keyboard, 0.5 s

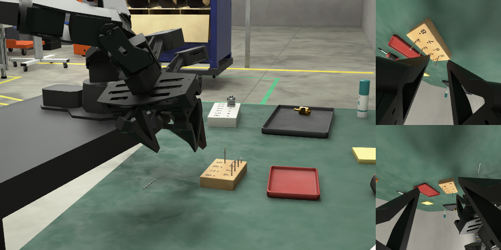R -22 227 745, 39 85 35, -84 17 51, 66. L 15 272 905, 59 80 12, -41 17 90, 30. Camera 1162, 0 26 97, 100 1 0

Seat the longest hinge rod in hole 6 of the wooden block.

L> a39 f5 s16 k19 q13 j23
